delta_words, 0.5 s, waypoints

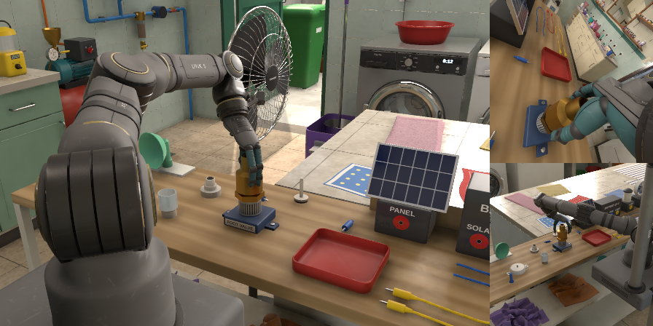R 1 386 863, 1 100 1, 32 0 -95, 62, tips 13 2 105, 17 77 106, 3 76 105. Base. Camera 494, -1 39 92, 100 2 0

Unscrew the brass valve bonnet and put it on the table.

R near 1 cw 6 tipleft 1 close 6t500504500i500496500m500495500 B500500500
